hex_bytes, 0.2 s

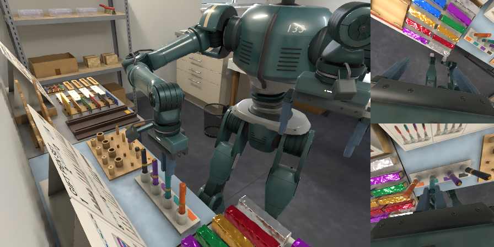R -37 422 480, 0 100 0, -62 0 79, 15. L 260 254 387, 0 100 0, -80 0 60, 110. Base. Camera 1355, 1 51 86, 100 -2 0

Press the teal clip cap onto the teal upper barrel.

7FF7FC7B7800800800FFF800800800800800800000800800800
